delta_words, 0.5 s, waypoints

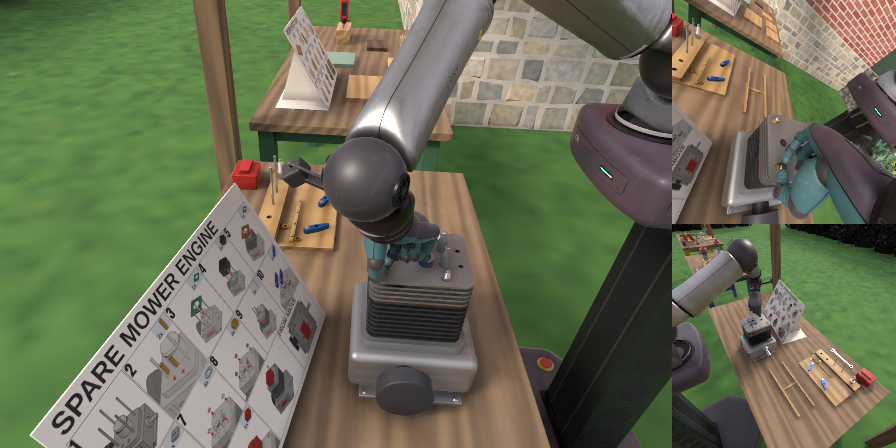R 80 411 455, 0 100 0, 54 0 84, 2, tips 17 34 106, 18 58 109, 7 45 63, -10 43 56, -22 42 51. Base. Camera 628, 1 59 81, 100 -3 0

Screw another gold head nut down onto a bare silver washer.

R left 4 down 1 near 2 cw 36 close 2t501509495i502491495m500500501r500500500l500500500
